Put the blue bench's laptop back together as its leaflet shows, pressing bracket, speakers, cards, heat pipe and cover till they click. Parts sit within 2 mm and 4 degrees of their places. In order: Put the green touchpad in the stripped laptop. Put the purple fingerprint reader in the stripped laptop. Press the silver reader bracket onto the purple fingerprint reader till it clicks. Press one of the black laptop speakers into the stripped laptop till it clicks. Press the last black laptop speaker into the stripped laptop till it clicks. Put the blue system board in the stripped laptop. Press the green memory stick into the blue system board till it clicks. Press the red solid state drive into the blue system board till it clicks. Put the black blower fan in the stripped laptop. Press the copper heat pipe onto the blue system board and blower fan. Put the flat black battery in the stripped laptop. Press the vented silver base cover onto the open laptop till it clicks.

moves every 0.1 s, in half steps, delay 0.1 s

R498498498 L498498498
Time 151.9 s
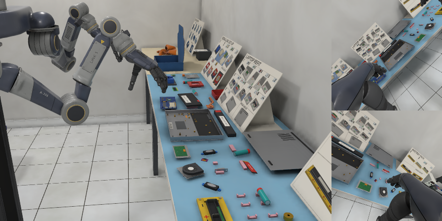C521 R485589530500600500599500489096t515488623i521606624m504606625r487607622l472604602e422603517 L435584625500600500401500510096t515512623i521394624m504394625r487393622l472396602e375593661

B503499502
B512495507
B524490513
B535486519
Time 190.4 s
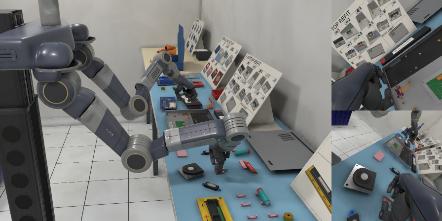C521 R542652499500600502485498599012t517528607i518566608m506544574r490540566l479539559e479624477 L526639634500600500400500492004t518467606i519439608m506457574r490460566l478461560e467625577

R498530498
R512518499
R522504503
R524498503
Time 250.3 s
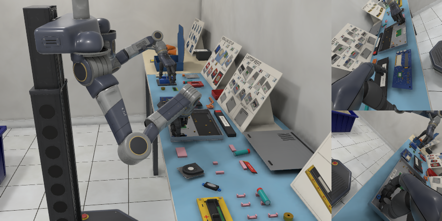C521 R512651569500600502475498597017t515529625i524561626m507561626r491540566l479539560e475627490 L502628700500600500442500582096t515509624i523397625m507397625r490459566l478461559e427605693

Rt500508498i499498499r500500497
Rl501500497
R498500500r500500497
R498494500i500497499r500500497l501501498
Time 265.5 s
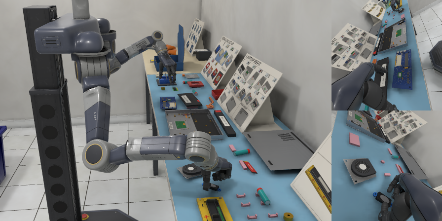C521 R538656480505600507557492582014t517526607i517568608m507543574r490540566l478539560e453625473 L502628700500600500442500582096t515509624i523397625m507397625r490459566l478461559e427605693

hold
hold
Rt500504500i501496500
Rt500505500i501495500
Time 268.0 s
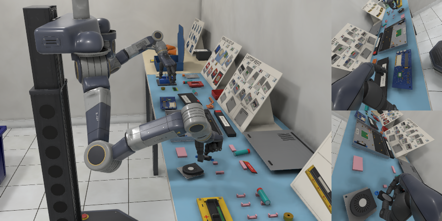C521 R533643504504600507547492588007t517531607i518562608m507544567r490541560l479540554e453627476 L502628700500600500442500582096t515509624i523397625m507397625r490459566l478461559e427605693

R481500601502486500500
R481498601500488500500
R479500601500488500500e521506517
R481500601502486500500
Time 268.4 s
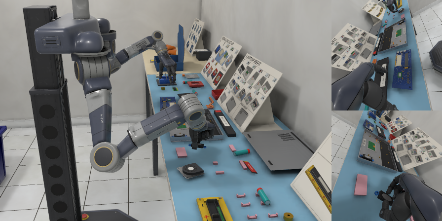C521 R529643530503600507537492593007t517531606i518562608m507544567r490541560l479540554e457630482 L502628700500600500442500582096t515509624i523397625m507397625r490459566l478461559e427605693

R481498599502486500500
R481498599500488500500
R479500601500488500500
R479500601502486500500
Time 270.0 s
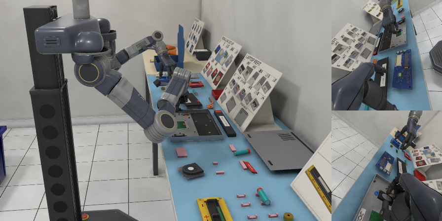C521 R513643621500600508498492600007t517531606i518562608m507544567r490541560l479540554e498617523 L502628700500600500442500582096t515509624i523397625m507397625r490459566l478461559e427605693

R491520555502492500500
R495528526
R498526506
R500516498
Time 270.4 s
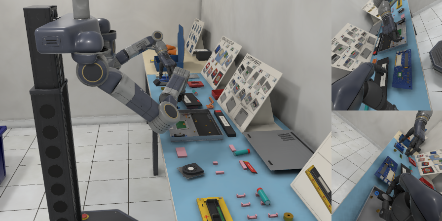C521 R511648632499600508493492599007t517531606i518562608m507544567r490541560l479540554e498617529 L502628700500600500442500582096t515509624i523397625m507397625r490459566l478461559e427606693

R500506496502500498500
hold
R498498498
Rt501501499i501495498r500501499l500500499
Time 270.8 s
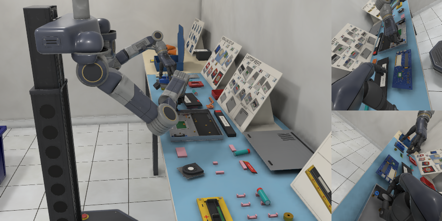C521 R511650632499600509493491599007t517531606i518562608m507544567r490541560l479540554e497618529 L502628700500600500442500582096t515509624i523397625m507397625r490459566l478461559e427606693

R500502498500500504500
R500506498500502508500
R500508498498502508500
R500510498
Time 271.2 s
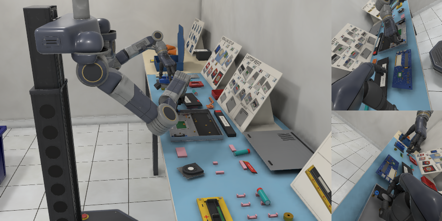C521 R511651632496600509494491599007t519531607i518561608m507544567r490542559l478540553e497618529 L502628700500600500442500582096t515509624i523397625m507397625r490459566l478461559e427605693

R498506498500500502500
hold
hold
R500498498500498500500
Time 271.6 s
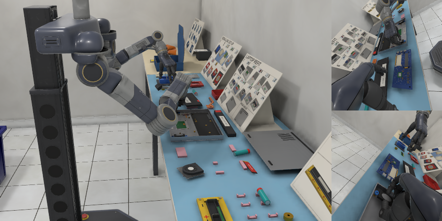C521 R511652632494599508494492599007t519530607i518561608m507544567r490542559l478540553e496619529 L502628700500600500442500582096t515509624i523397625m507397625r490459566l478461559e427605693

R500500498500496500500
hold
R498498498500496500500
R498498498
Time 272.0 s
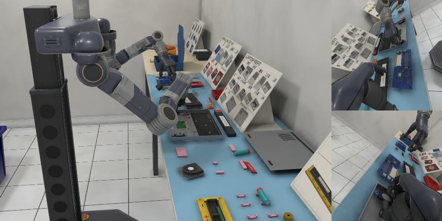C521 R511653632494599508492492599007t519530607i518561608m507544567r490542559l478540553e497618529 L502628700500600500442500582096t515509624i523397625m507397625r490459566l478461559e427605693

R500500498500498500500
hold
hold
hold
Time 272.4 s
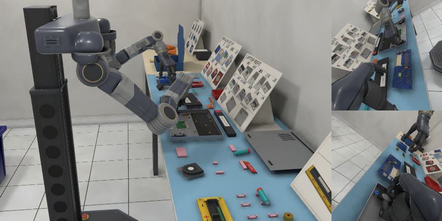C521 R511653632493599508490492599007t519530607i518561608m507544567r490542559l478540553e497618530 L502628700500600500442500582096t515509624i523397625m507397625r490459566l478461559e427605693

R496500498
R496502496
R498504496
R498504498
R498502498
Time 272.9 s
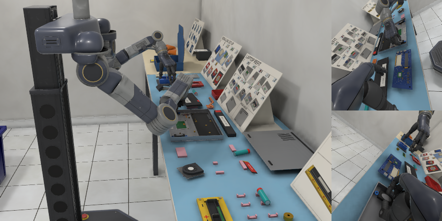C521 R511653632494599508490492599007t519531607i518561608m507544567r490542559l478540553e497618530 L502628700500600500442500582096t515509624i523397625m507397625r490459566l478461559e427605693

hold
Rt499502499
hold
hold
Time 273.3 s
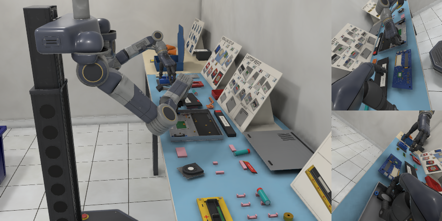C521 R511654632493599508490492599007t518530607i518561608m507544567r490542559l478540553e496619530 L502628700500600500442500582096t515509624i523397625m507397625r490459566l478461559e427605693

R498500498500498500500
hold
R500500500500498498500
R500500500500496498500
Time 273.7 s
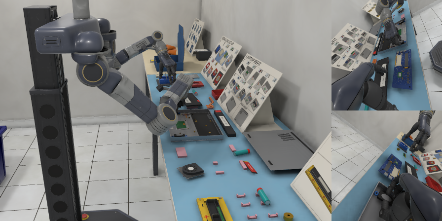C521 R511654632493599508489492599007t518530607i518561608m507544567r490542559l478540553e497619530 L502628700500600500442500582096t515509624i523397625m507397625r490459566l478461559e427605693

hold
R498502500500498500500
R498502500500496500500
hold
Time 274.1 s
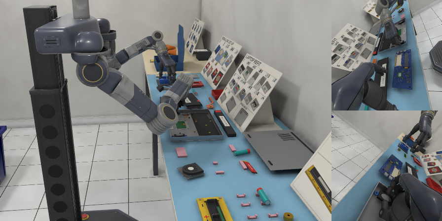C521 R511654632494600508487492599007t519530607i518561608m507544567r490542559l478540553e497618530 L502628700500600500442500582096t515509624i523397625m507397625r490459566l478461559e427605693

R498502500500498500500
R498502500500496500500
hold
hold
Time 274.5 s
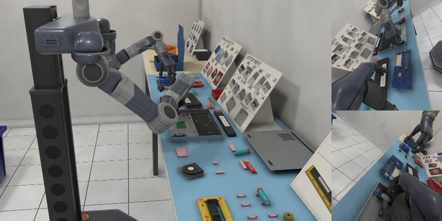C521 R511654632494600507485492598007t519530607i518561608m507544567r490542559l478540553e497618531 L502628700500600500442500582096t515509624i523397625m507397625r490459566l478461559e427605693

R498502500500502500500
hold
R498502498502502500500t497502498
Re502498496
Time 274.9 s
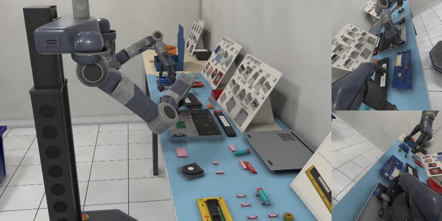C521 R511654632494600508486492599007t519530607i518561608m507544567r490542559l478540553e497618531 L502628700500600500442500582096t515509624i523397625m507397625r490459566l478461559e427605693

R498502498500502500500
hold
hold
R498498498
hold
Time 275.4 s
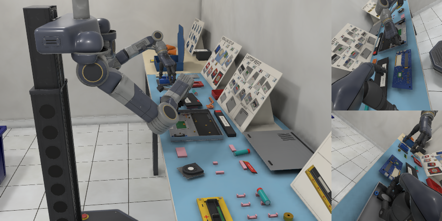C521 R511654632494599508487491599007t518530607i518561608m507544567r490542559l478540553e497618530 L502628700500600500442500582096t515509624i523397625m507397625r490459566l478461559e427605693

hold
hold
Ri501497498
Rt499501499i500499499
Rt500499500i500501500
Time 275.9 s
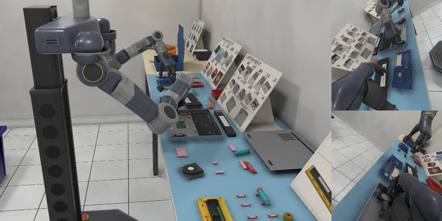C521 R511654632494599508487491599007t518530607i518561608m507544567r490542559l478540553e497618530 L502628700500600500442500582096t515509624i523397625m507397625r490459566l478461559e427605693

Rt500498500i500502500
Rt500496501i500503500
Rt500496500i499504500
hold
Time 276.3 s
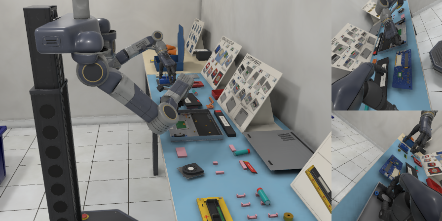C521 R511654632494599508487491599010t518528607i518563608m507544567r490542559l478540553e497618530 L502628700500600500442500582096t515509624i523397625m507397625r490459566l478461559e427605693

hold
R500500498t500498500
hold
Rt499498501
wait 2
R502490498t499503500m500499508r500498507l501499506
R508480498t499504498i501495498m500499507r500498506l501499505
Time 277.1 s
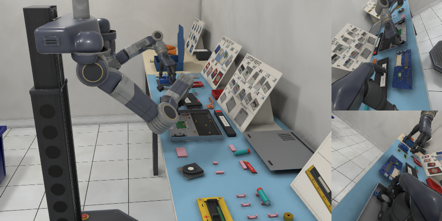C521 R511653632494599508487491599014t518526606i517565608m507544567r490542559l478540553e497618530 L502628700500600500442500582096t515509624i523397625m507397625r490459566l478461559e427605693

R520478497t500509497i502490496m500500502r500500502l500500502
R528484497t501511496i502488495m500500497r500500497l500500498
R518490499t500500502i499503502m500500502r500500502l500500502
Rt500496502m500500502r500500502
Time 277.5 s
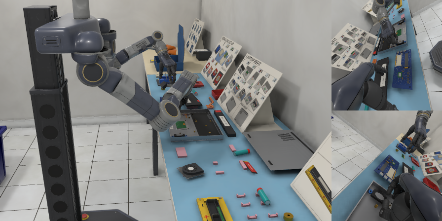C521 R516650632494599508487491599000t518536603i519555604m507543570r490540562l479540556e499615531 L502628700500600500442500582096t515509624i523397625m507397625r490459566l478461559e427605693

Rr500500502l500500502
Rm499501501r500500501l500500501
Rt500503501i501496500
R494500498498502498500t500504501i501495500m500500501
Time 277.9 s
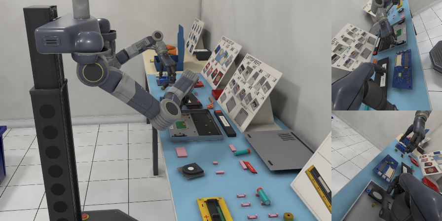C521 R516649632494599508487491599008t518531606i518563608m506544573r490540565l479539560e499615531 L502628700500600500442500582096t515509624i523397625m507397625r490459566l478461559e427605693

R488502499498504496500i501495500
R486504499496504496500t499503500i500495500
R486504499496504496500i500495500
R484502499496504494500t500502500i501495500
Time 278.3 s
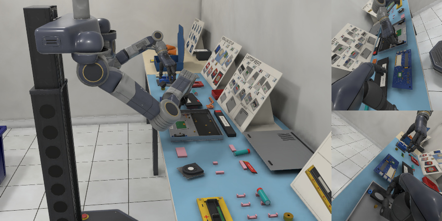C521 R515650632496600506489494599001t518535607i519558608m506543574r490540566l479539560e499615531 L502628700500600500442500582096t515509624i523397625m507397625r490459566l478461559e427605693

R486504499496506494500t500502500i501495500
R488508499t500503499
R490514498498502498500t500503499
R494514498t500504500
